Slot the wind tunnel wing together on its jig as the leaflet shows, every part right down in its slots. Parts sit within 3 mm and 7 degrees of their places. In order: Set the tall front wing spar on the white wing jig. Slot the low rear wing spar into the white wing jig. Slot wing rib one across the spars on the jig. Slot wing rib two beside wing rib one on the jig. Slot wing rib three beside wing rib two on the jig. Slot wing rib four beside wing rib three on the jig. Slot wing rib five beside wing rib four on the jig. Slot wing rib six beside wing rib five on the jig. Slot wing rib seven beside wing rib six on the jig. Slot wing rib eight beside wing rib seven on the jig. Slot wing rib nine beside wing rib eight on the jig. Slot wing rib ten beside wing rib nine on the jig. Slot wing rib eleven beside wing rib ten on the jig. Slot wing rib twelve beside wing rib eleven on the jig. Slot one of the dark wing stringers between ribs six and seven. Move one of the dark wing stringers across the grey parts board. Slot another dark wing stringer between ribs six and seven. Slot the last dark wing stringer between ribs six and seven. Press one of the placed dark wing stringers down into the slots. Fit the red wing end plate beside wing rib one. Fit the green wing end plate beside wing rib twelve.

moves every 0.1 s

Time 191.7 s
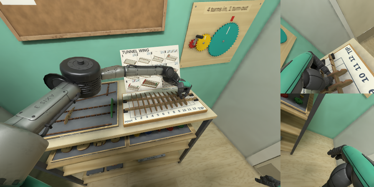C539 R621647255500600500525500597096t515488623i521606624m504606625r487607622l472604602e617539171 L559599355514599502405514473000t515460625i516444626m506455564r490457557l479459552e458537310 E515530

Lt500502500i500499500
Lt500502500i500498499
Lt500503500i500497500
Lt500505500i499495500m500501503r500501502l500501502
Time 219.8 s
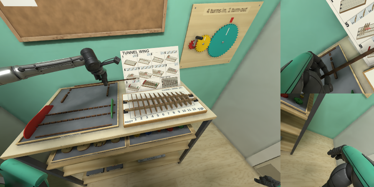C539 R621647255500600500525500597096t515488623i521606624m504606625r487607622l472604602e618540171 L448581368498600504530504405000t517464606i519447608m507456564r490458558l478458552e393530285 E515530

L555500498499502501500e533488529
L556499498499503501500e535489527
L555499498499503501500e538490526
L555500498499503501500e541491524
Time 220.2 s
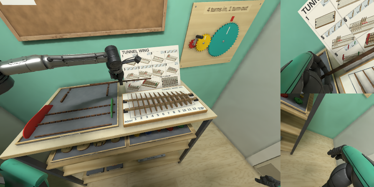C539 R621647255500600500525500597096t515488623i521606624m504606625r487607622l472604602e617540171 L471581368496600502527503404000t517464606i519447608m507456564r490458558l478458552e407525296 E515530

L555499498499503501500e543493522
L556499498499503501500e545495519
L555500498499503501500e546495516
L555500498499503501500
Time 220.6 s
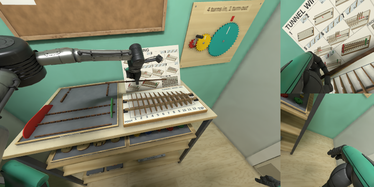C540 R621647255500600500525500597096t515488623i521606624m504606625r487607622l472604602e617539171 L493581367494600500523502403000t517464606i519447608m507456564r490458558l478458552e426522304 E515530

L555499498500503501500
L555501497500502501500
L553505497499502501500
L541517498e540507502
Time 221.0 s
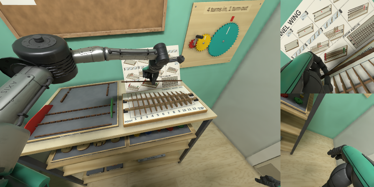C539 R621647255500600500525500597096t515488623i521606624m504606625r487607622l472604602e617540171 L516582367492600499519501402000t517464606i519447608m507456564r490458558l478458552e446523308 E515530

L524531499500502500500e525512502
L509534500
L502528501
L499515501
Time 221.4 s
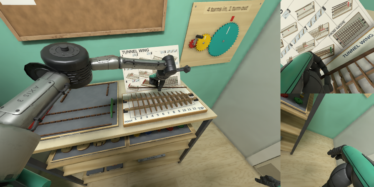C540 R621647255500600500525500597096t515488623i521606624m504606625r487607622l472604602e617540171 L522593366492600499518500402000t517464606i519447608m507456564r490458558l478458552e453529309 E515530

hold
hold
hold
hold
L499501500
